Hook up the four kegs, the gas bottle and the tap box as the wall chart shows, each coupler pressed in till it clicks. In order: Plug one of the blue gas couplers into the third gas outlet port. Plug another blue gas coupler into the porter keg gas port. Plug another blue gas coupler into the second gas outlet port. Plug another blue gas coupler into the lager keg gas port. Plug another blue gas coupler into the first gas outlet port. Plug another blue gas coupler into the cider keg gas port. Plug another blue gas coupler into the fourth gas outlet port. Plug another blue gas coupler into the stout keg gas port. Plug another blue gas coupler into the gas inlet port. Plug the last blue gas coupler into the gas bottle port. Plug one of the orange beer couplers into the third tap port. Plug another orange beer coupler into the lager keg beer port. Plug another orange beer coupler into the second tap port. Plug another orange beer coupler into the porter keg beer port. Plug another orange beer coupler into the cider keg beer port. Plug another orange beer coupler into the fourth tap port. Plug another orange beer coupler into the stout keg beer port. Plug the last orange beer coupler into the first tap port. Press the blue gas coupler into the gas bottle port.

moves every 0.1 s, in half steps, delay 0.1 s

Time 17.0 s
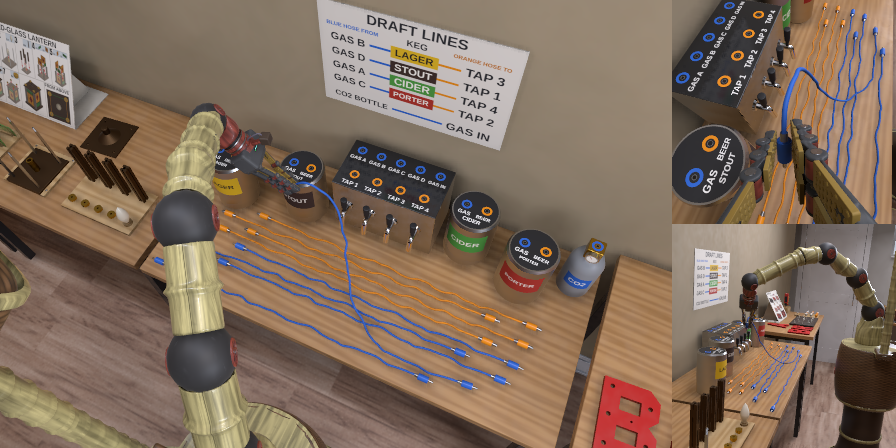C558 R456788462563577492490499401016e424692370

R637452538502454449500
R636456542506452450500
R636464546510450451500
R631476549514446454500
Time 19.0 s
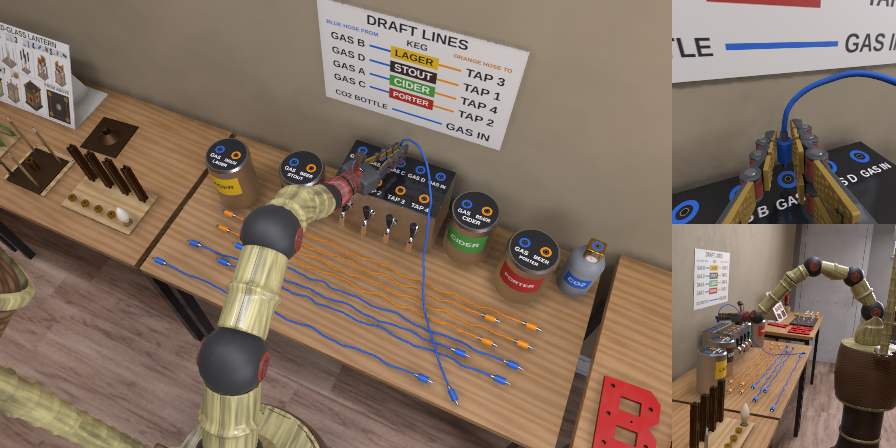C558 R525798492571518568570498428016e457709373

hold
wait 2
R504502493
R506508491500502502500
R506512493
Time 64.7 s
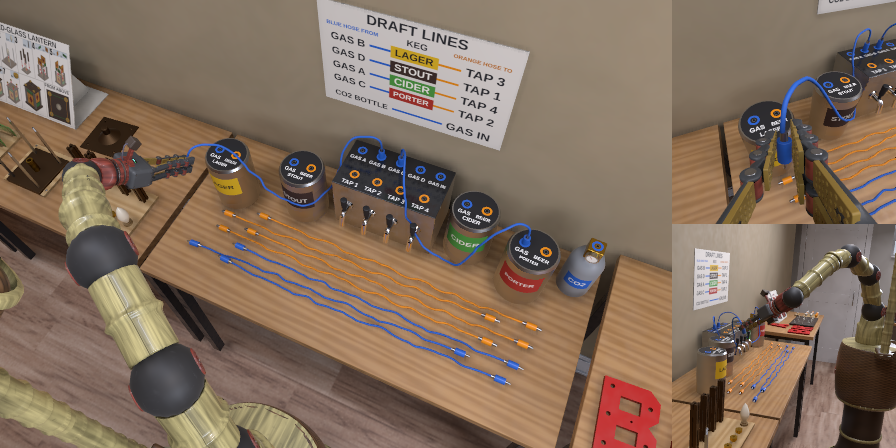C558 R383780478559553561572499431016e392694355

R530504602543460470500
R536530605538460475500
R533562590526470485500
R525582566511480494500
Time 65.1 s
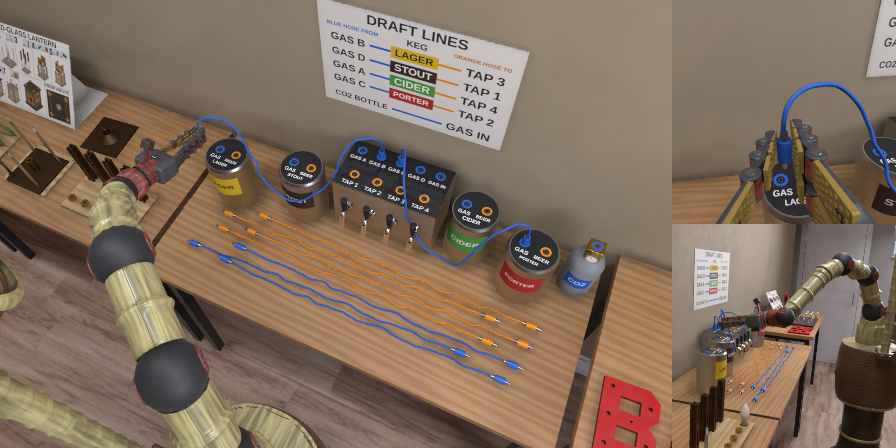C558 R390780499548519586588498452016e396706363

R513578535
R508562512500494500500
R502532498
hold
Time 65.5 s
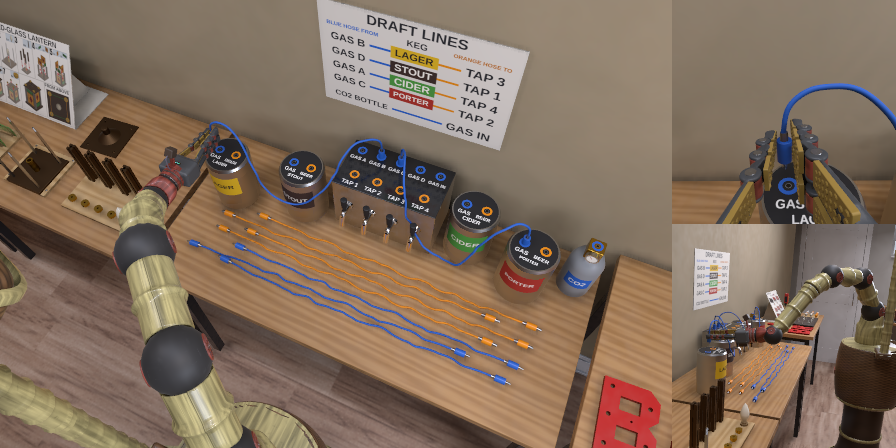C558 R393797509540514591592498460016e398720372

R503496496
hold
R502498498
hold
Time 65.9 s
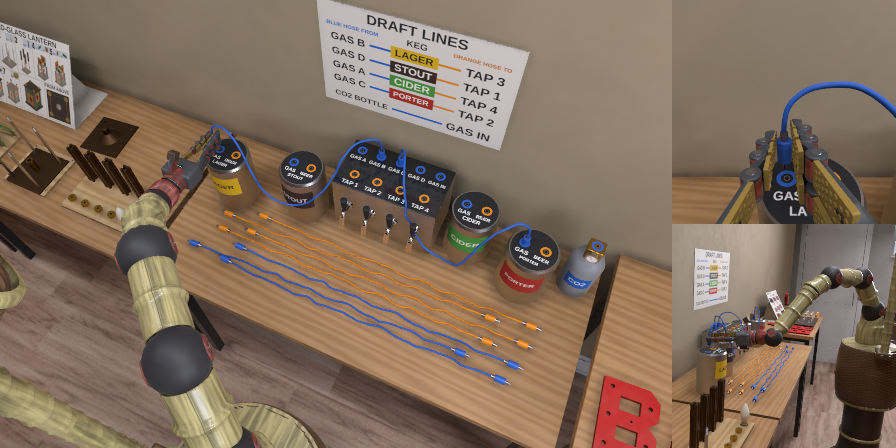C558 R393798509540514591592498460016e398720372

R502494498
hold
hold
hold
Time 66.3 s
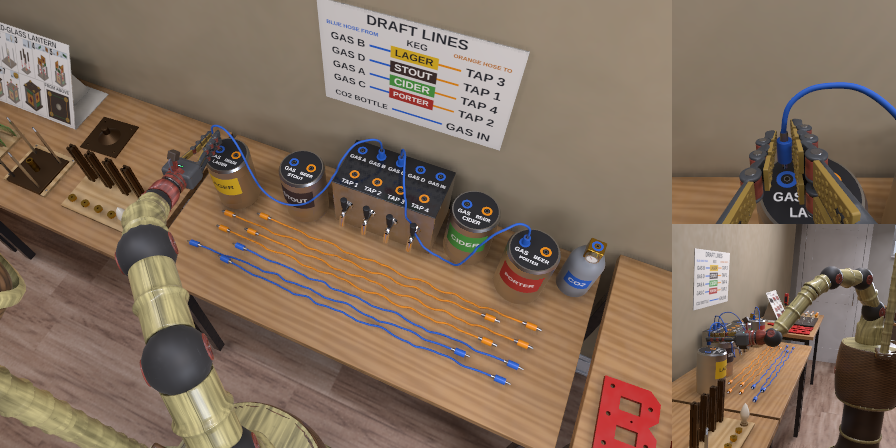C558 R393798509540514591592498460016e398720372

R504504499502500500500
R506514499502502498500
R507518497502502498500
R503514496
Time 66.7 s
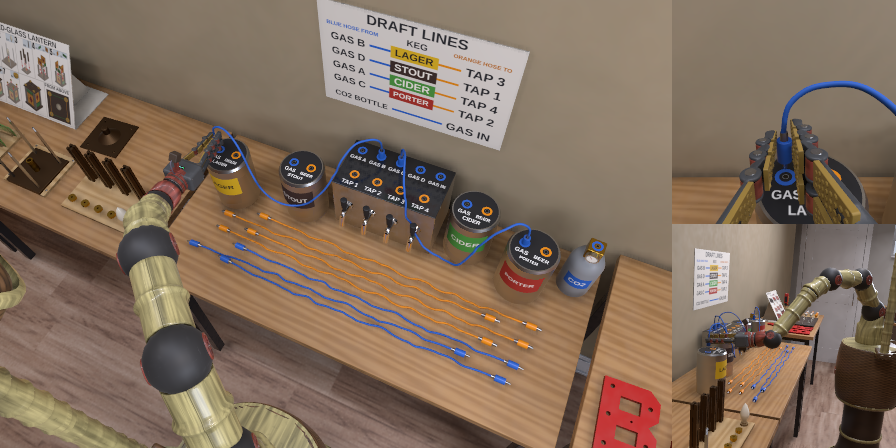C558 R394800510541513590591498459016e398722373

R501508496
R501508496
R503512496
R503516496
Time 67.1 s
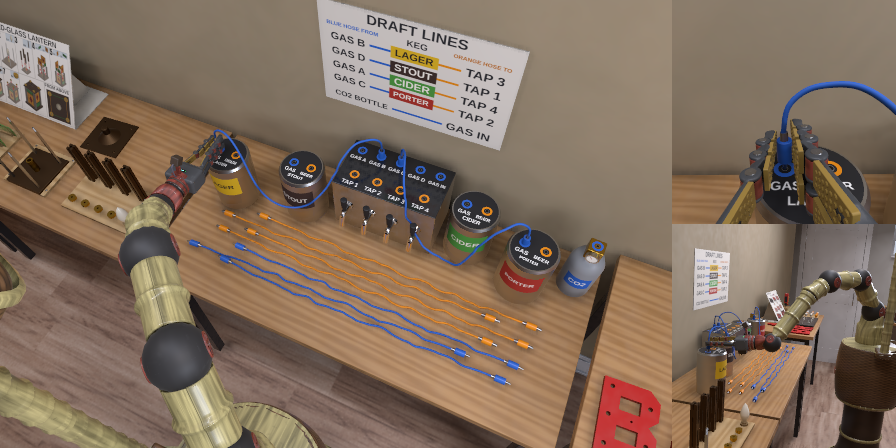C558 R394803510541513591591498459016e397725374

R501520494498500502500
R502528492496500501500
R502530490494498501500
R502538490
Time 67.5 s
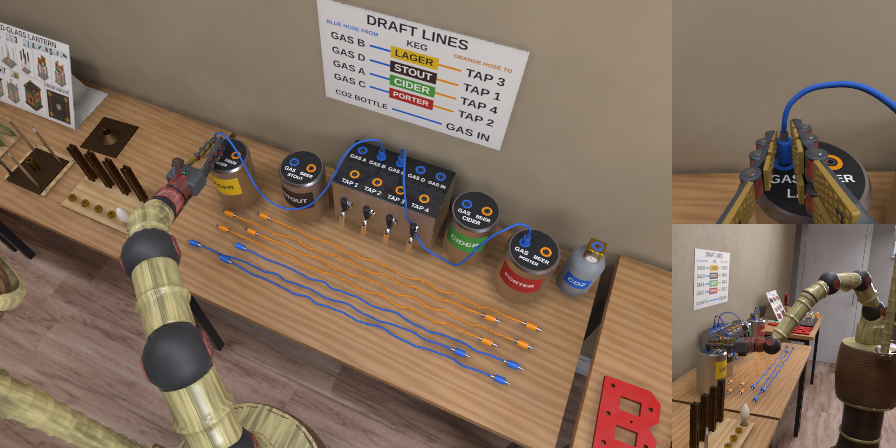C558 R394805510540512591591499460016e397727374

hold
R502530492
R502512492496500501500
R503500496498500502500
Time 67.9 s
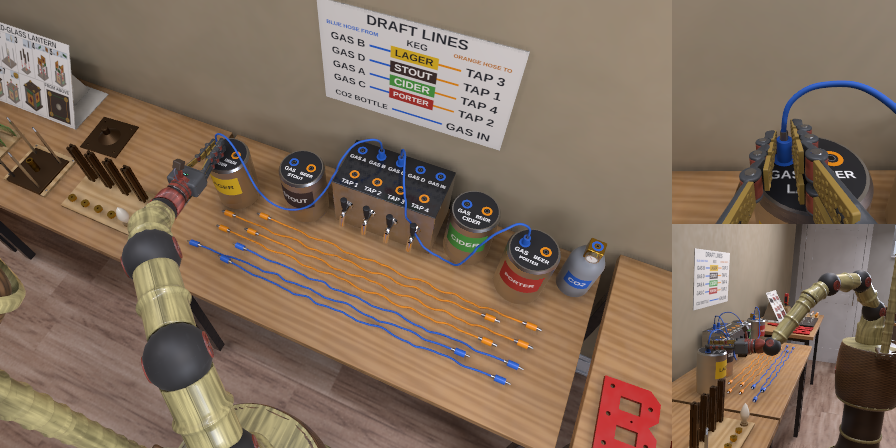C558 R394807510540513591592498460016e397728375

R503496496
R503496496500500500500
hold
hold
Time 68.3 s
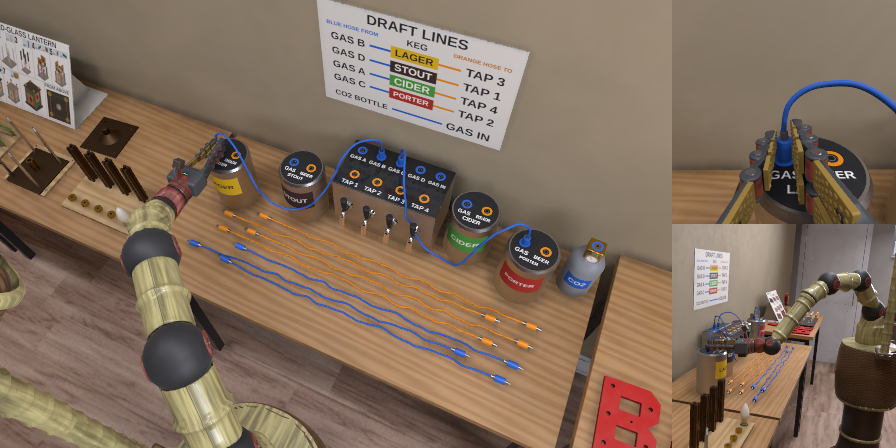C558 R394807510540513591591498460016e397727374

R501496496500500500512
hold
R501498496
hold
hold
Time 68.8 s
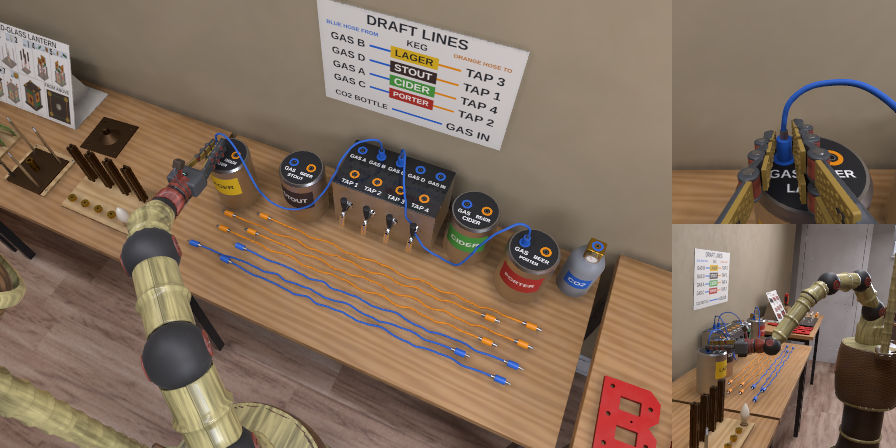C558 R394807510540513591591498460026e397727374

hold
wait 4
R503494495
hold
R501494496
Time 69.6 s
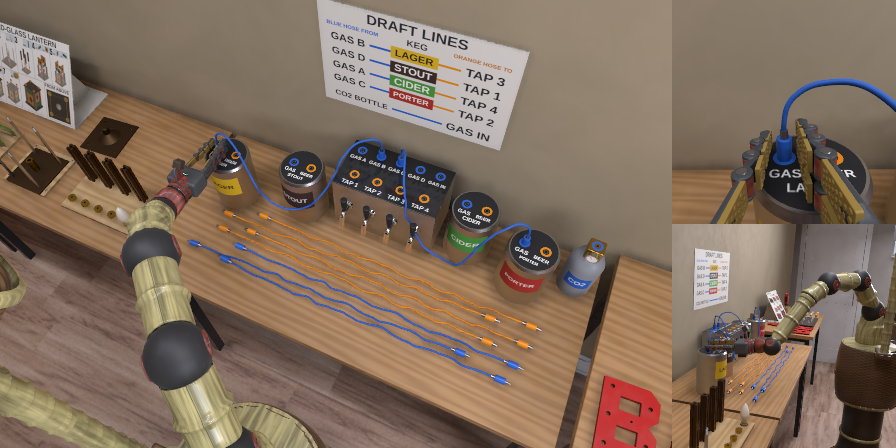C558 R394807509540513591591498460028e397727374

hold
hold
R490488469500500500503
R476478438
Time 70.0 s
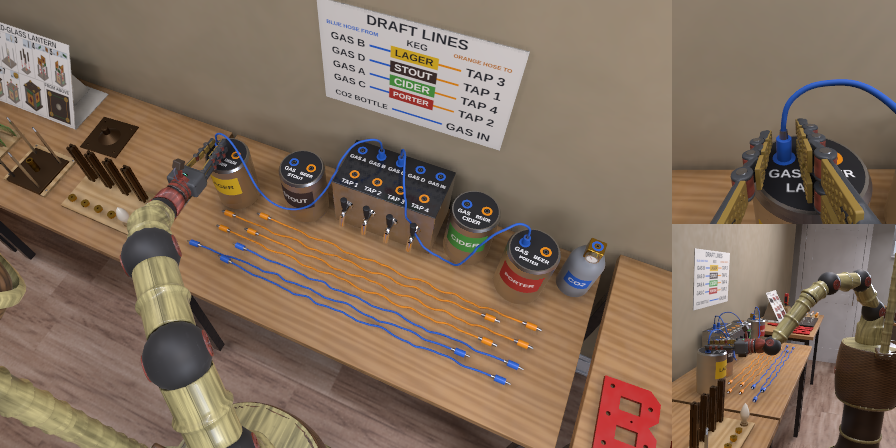C558 R394807509540513591591498460028e397727374

R461460410495502503500e479450453
R456450397486508507500e477434440
R453436390474518515500
R453434392463528521500
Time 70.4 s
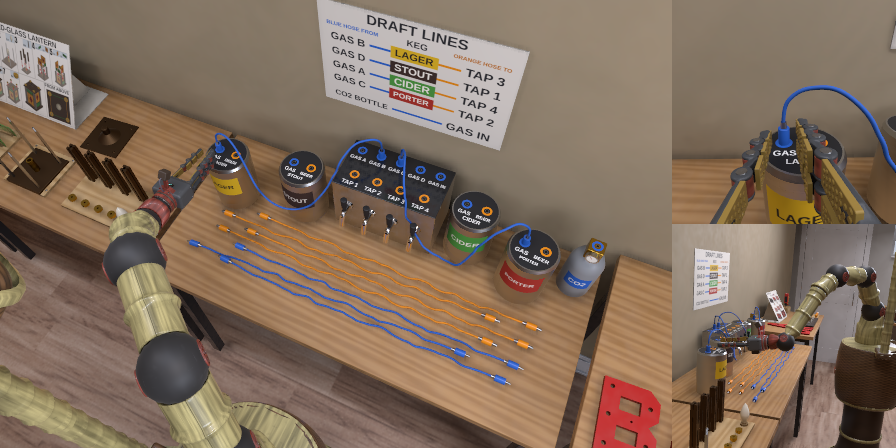C558 R386799490542520588590499457031e393709360

R456438403456534528500
R460448416452540533500
R467456432454542537500
R469466443455542540500
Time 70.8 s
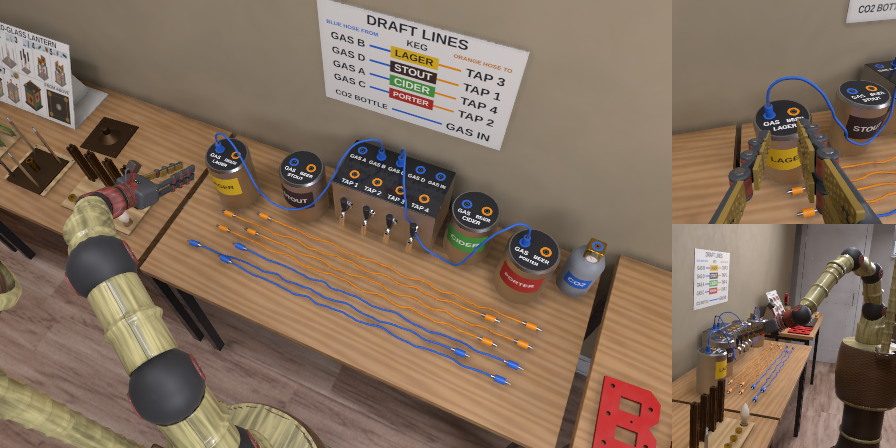C558 R377787471554554565577500436031e390693352

R475474454459542543500
R477482463462542545500
R482490470468544549500
R482496476472544549500
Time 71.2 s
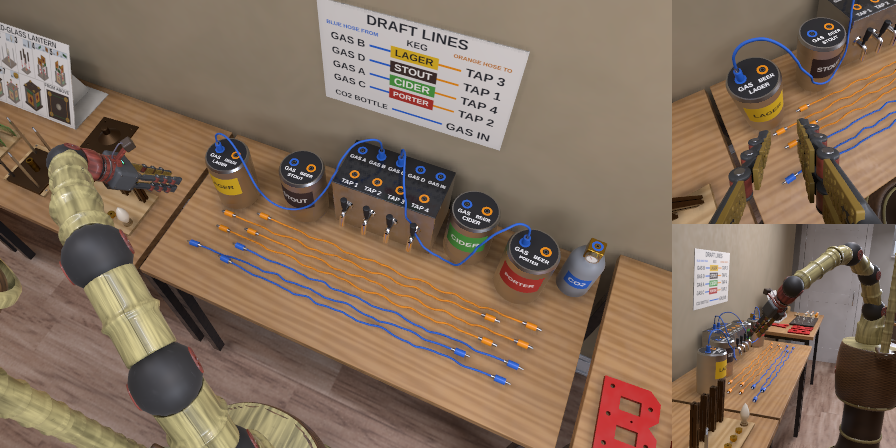C558 R372783464549580534557500418031e391691356

R483504482475546550500
R486514489481546551500
R487524493487548553500
R489534496492548551500
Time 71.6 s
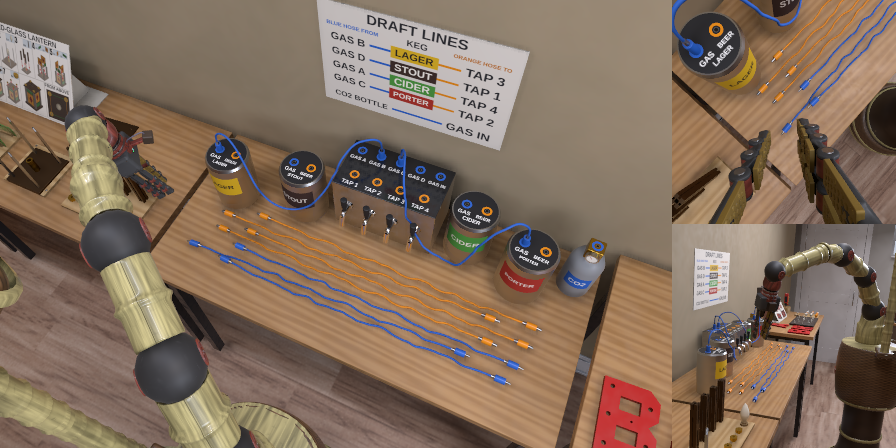C558 R369785460524597507528500404031e398693363

R490552498496550548500
R491572502499552545500
R493600503501554535500
R495620503504550521500
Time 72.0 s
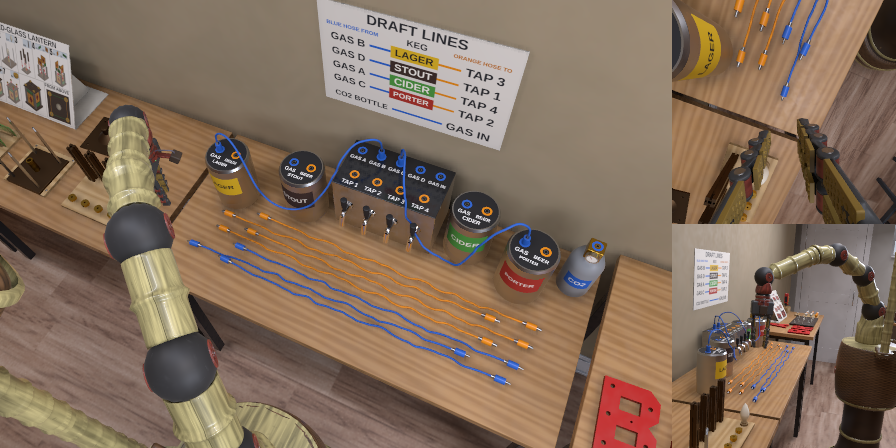C558 R366797460491600501492500400031e406694365

R496636499504540511500
R498636500503528505500
R500630498
R503618496502506500500
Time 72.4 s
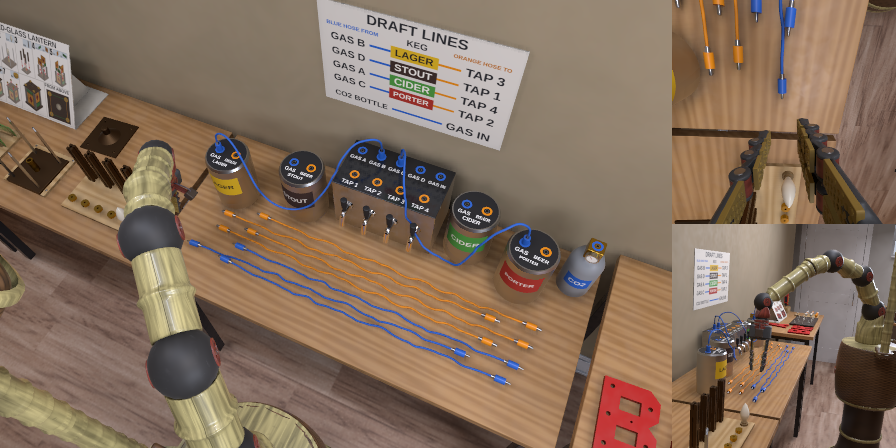C558 R365824461483598506463499407031e407703370

R503594496502502500500
R501568496
R500534498
hold
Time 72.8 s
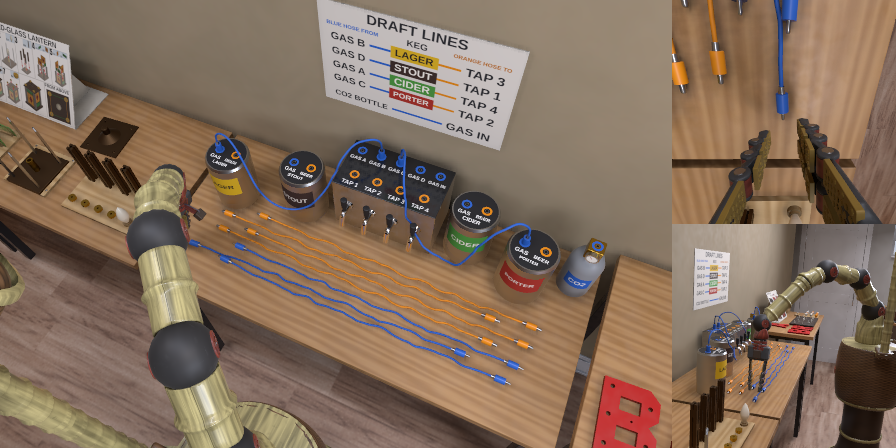C558 R365846461483598507461499408031e405715376

hold
hold
hold
hold
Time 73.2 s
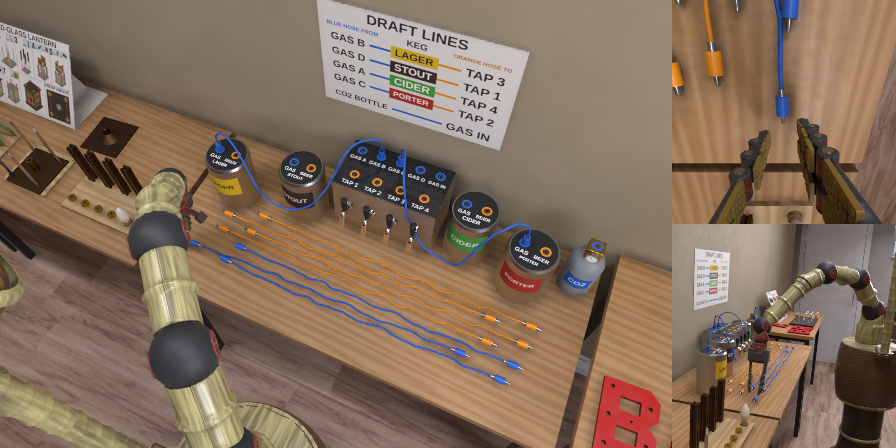C558 R365846461483598507461500408031e405715376

hold
R500498498
hold
hold
hold
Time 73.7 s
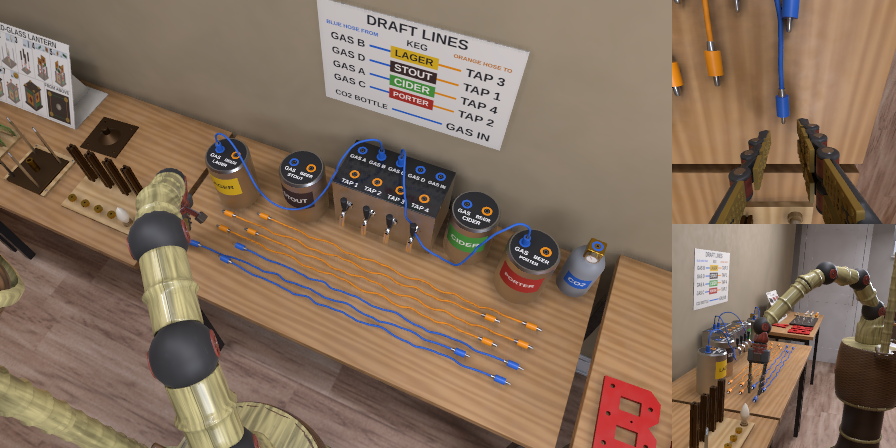C558 R365847461483598507461500408031e404715376

R514508491
R530524484
R539534481
R536530485
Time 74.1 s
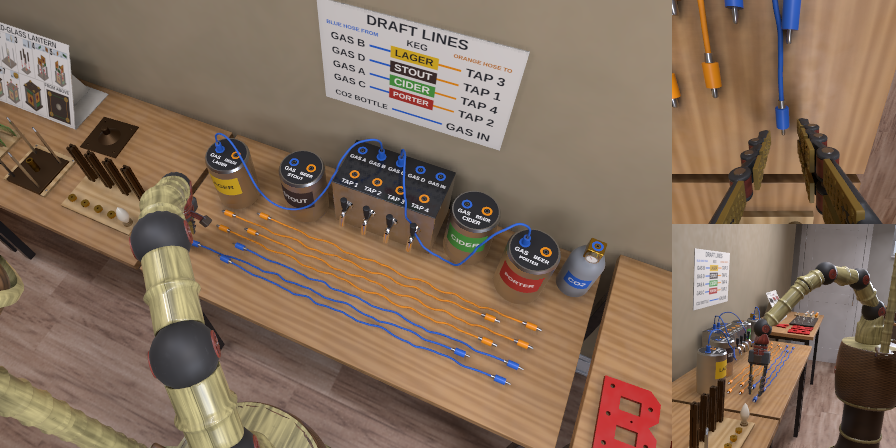C558 R369851460483598507461500408031e406716376

R525524487
R517520487
R510514492
R505506497
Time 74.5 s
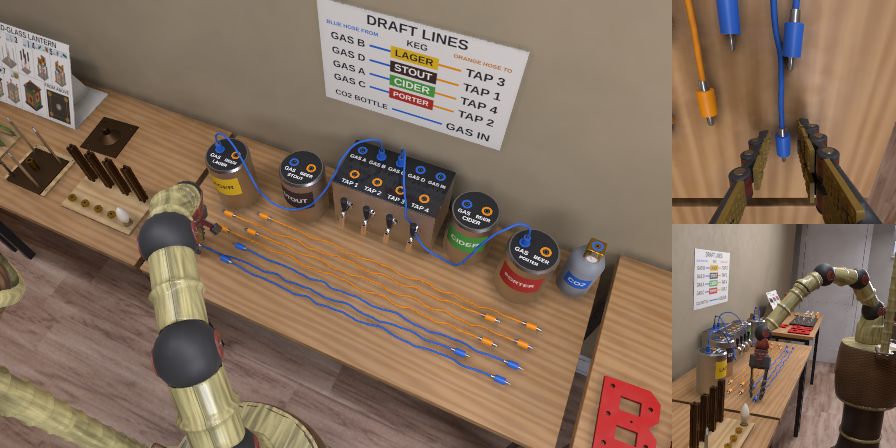C558 R374857457482598507461500408031e408718377

R502500498
hold
R503496496502500500469
hold
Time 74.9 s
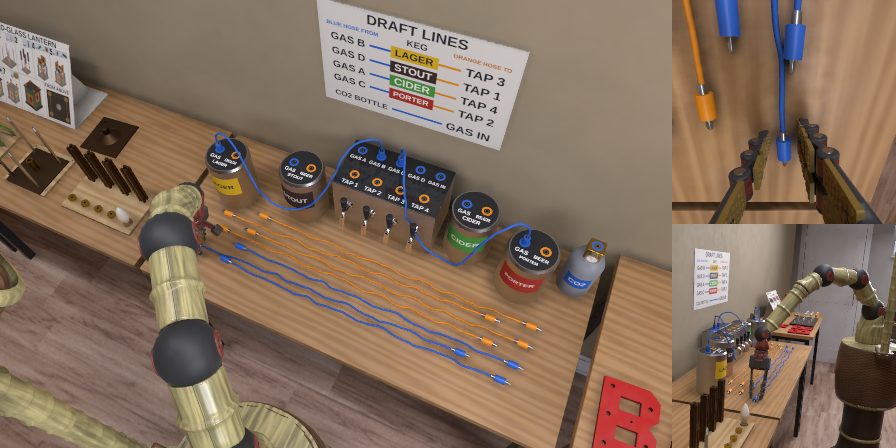C558 R374857458482598507461500408031e408718377

hold
hold
hold
hold
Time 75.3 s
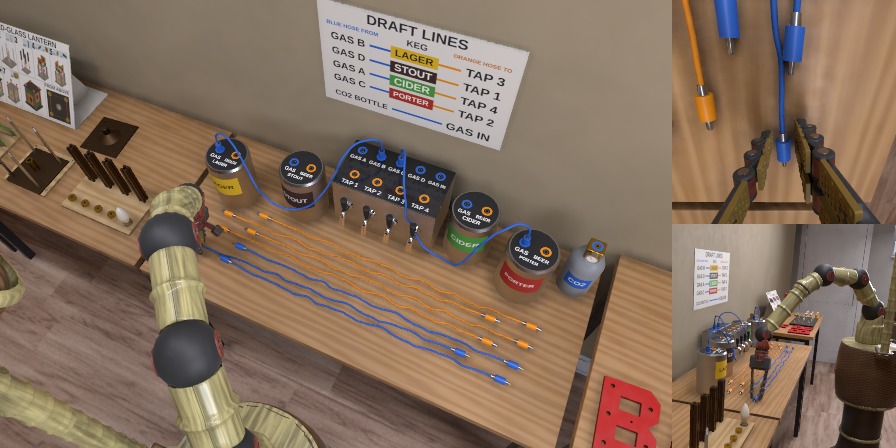C558 R374858457482598508461500408018e408718377

R500494498
hold
hold
hold
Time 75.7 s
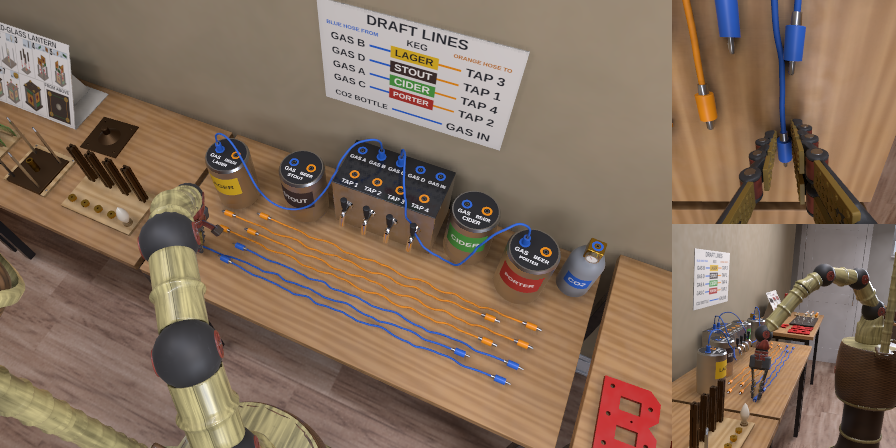C558 R374857457482598508461500408017e408718377

hold
R504466499
R511432498
R524396501
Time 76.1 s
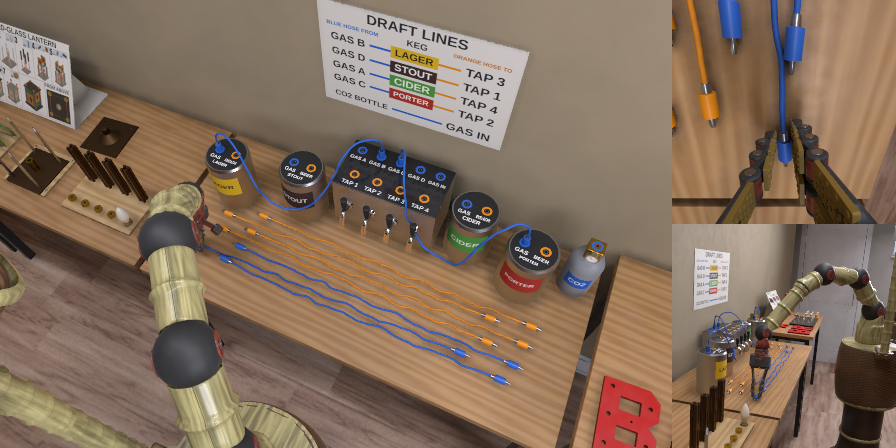C558 R375851458482598509461501408017e409713375

R541382500496498497500
R558376506494498491500
R572380509493498484500
R582386511492494480500
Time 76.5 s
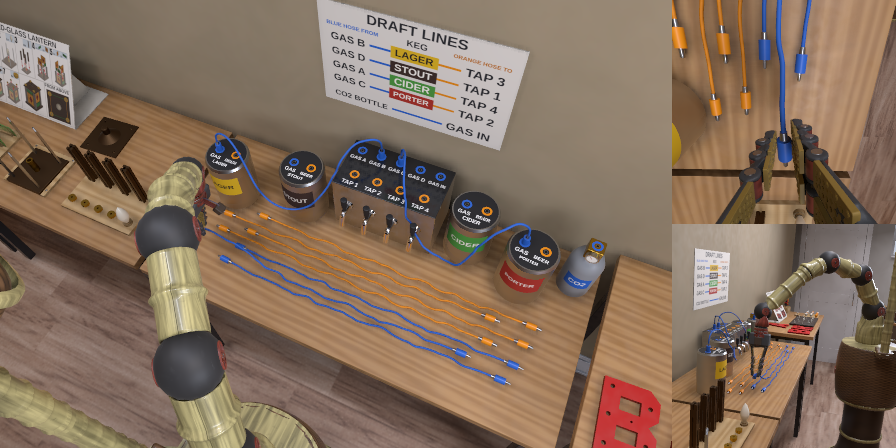C558 R386827459487599506462501407017e415700369

R590390510489490475500
R597396514488486471500
R601400516488482469500
R605404517489478465500
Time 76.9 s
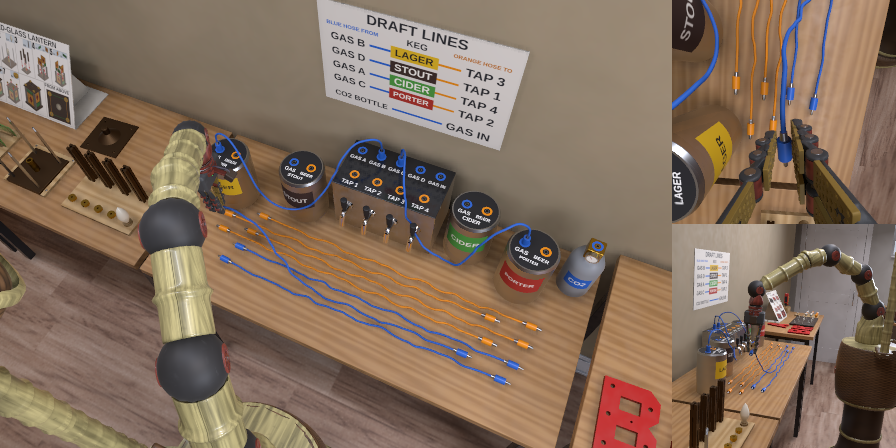C558 R403808462503600499470500405017e419694368

R611408518492476460500
R612412521493474456500
R614414523493470454500
R617418528496466450500
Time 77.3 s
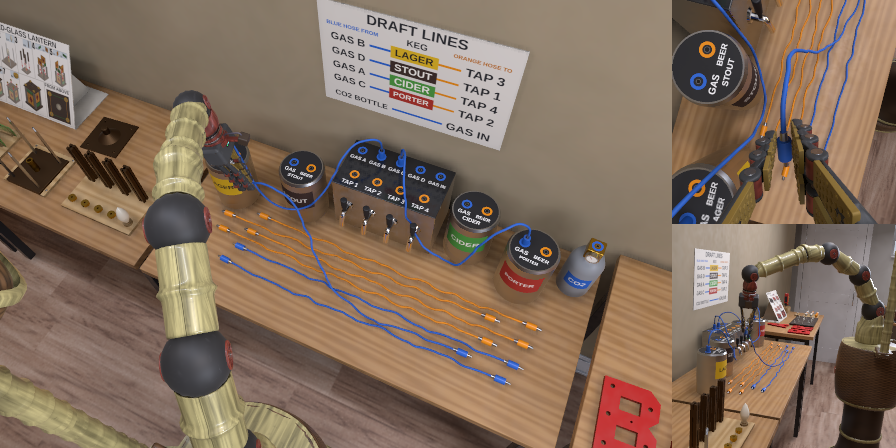C558 R428787467534594497491500400017e421692369

R618422530499464447500
R616430532503462445500
R614436533507462444500
R607444536511460445500
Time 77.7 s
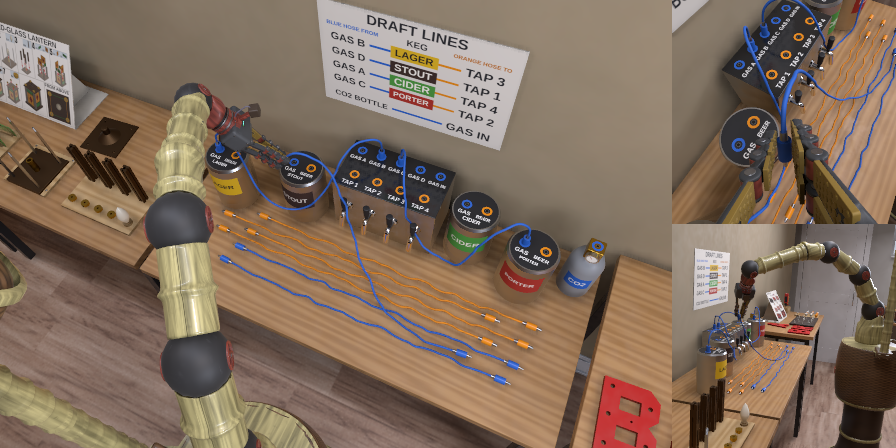C558 R450775474561579508514500401017e422690368

R601452537515458448500
R594460538518456451500
R588466538520456453500
R582478537523456456500
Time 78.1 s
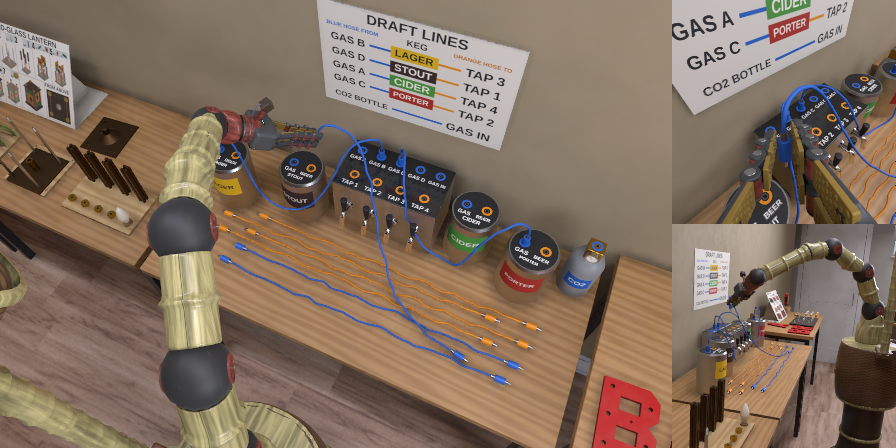C558 R471766482578551536542499409017e426686362

R578490540524454460500
R575516544523452468500
R572542545521452478500
R556582536513462486500
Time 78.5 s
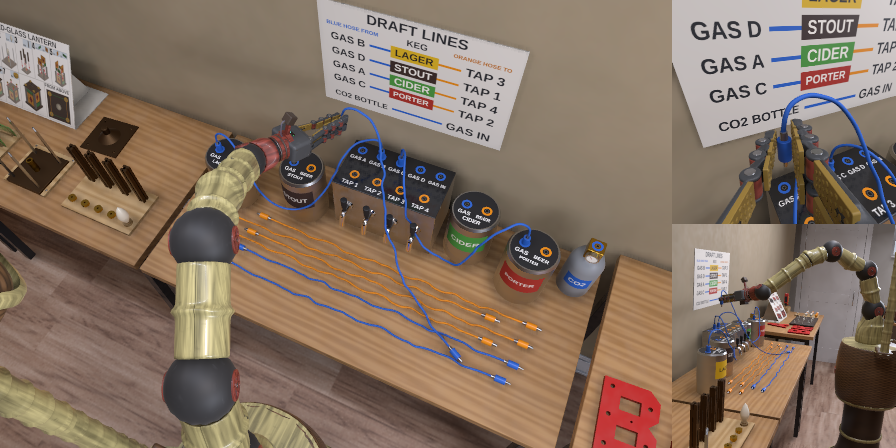C558 R487766492571523567569499427017e435688359

R538614524505478495500
R518620512
R505610503
R507582504
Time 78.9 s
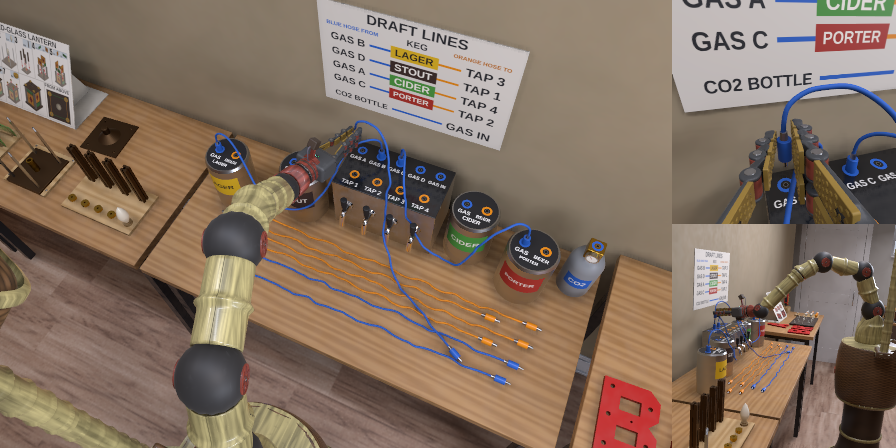C558 R494791498562517576578499437017e443706368

R516554511
R524524521
R525508526
R519500518
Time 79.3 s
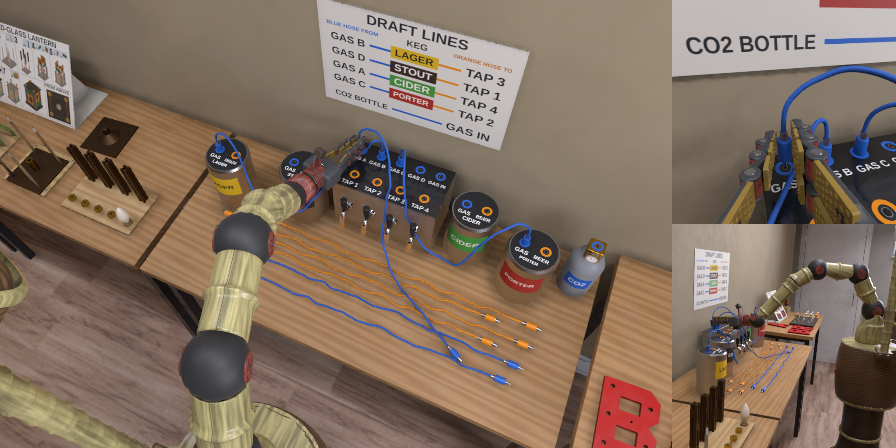C558 R497799502562517576578499437017e445714373

hold
hold
hold
hold
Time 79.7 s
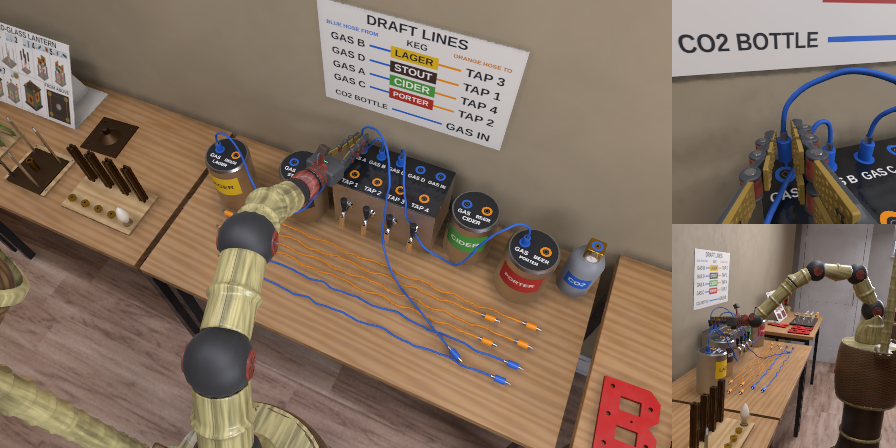C558 R498799503562518577578499437017e446714373

hold
R496490509
R490482518500500502500
R488488520
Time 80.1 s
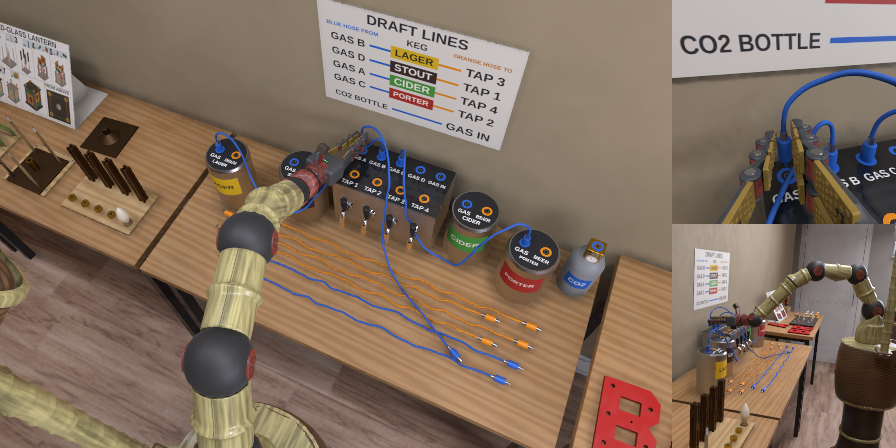C558 R498798505562518577578499437017e446715374

R489502516
R494516509
R500522500
R504518489
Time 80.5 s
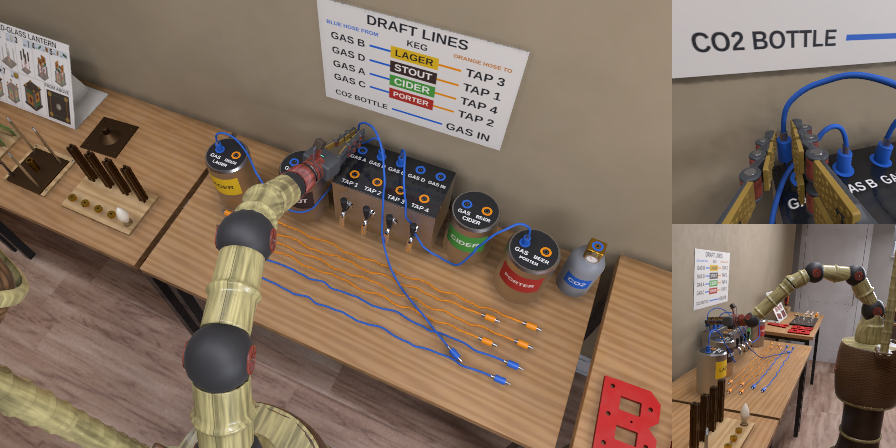C558 R496801508562518576578499437017e444718376

R508506481
R513498474
R517496469500500502500
R522498464
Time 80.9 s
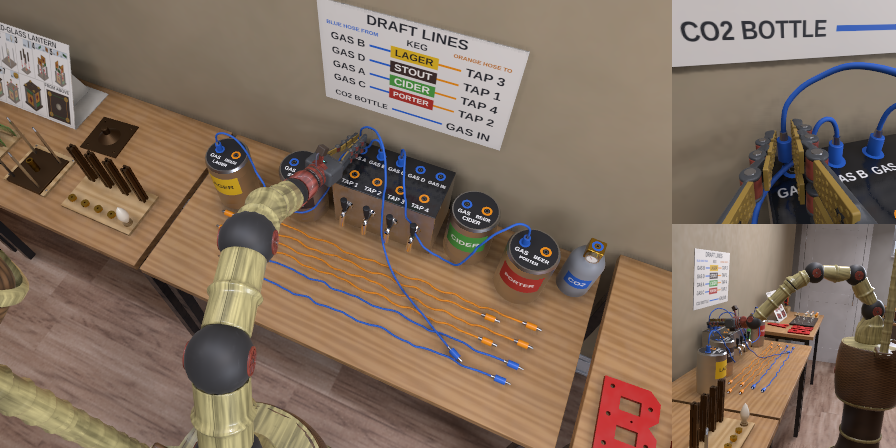C558 R498802503561519577578499438017e446716374

R524498460
R518498471
R508494489
R496492511
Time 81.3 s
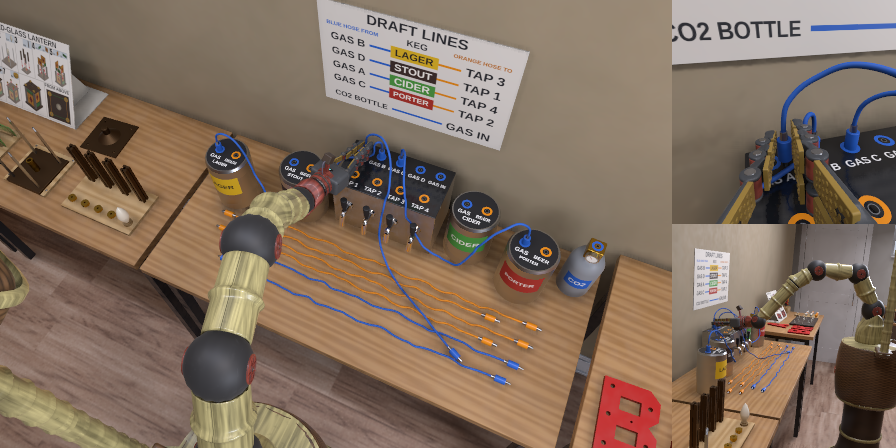C558 R501802498561519577578500438017e448714372

R487492522
R486492520
R491492513
R497492504
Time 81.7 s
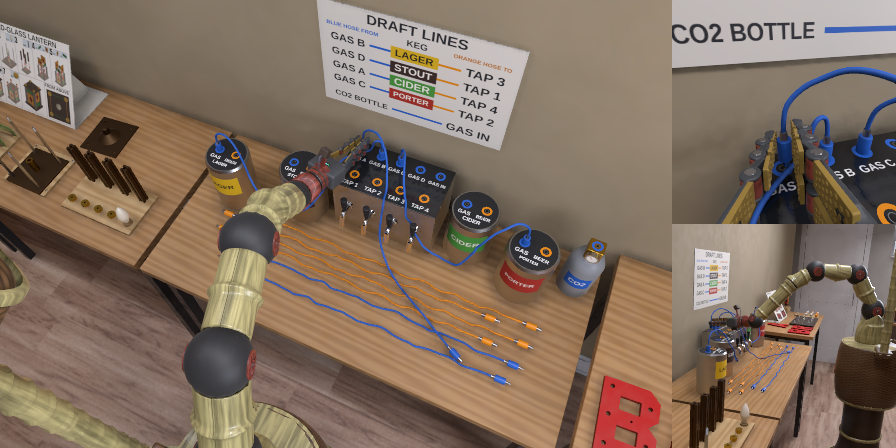C558 R499801503562519576578499437017e446715374

hold
hold
hold
hold
R501498496502500498500
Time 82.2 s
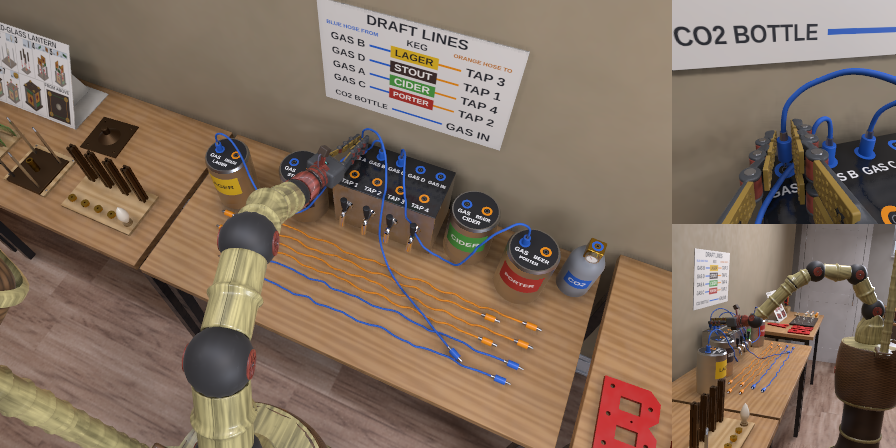C558 R498801503562519577578500437017e446715374

R501500496
R501506496
R500508498502500500500
R501514496
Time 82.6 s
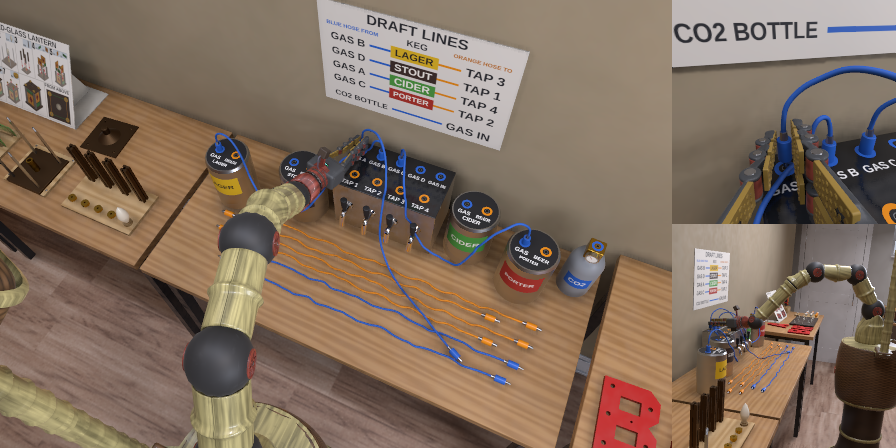C558 R498802503562517577578500437017e446717375

R501516496
R499520494498500502500
R500528492495498503500
R498538489
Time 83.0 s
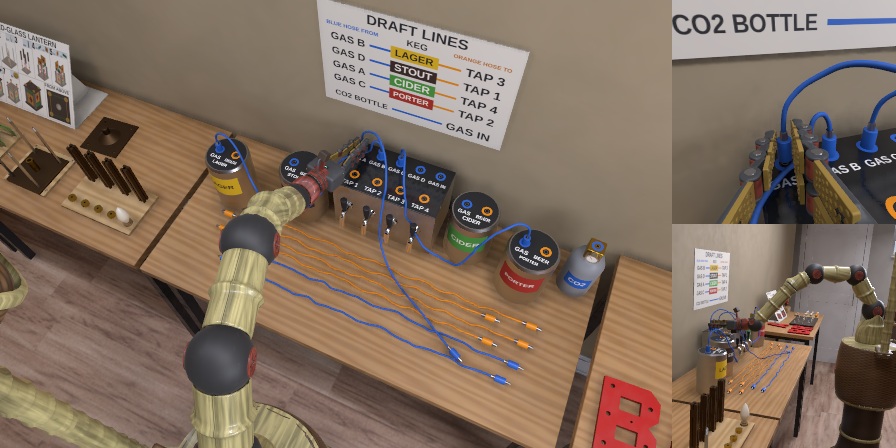C558 R498804503562517577578500437017e446718375

R498540489493500505500
R498540489
R498534491493500505500
R500514492495500503500
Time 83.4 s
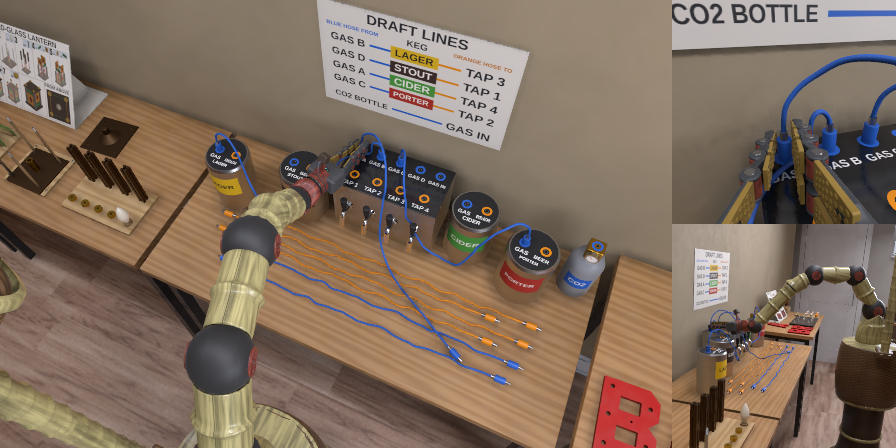C558 R498806503562516577578500437017e446721376

R501502496498500502500
R501498496
hold
hold
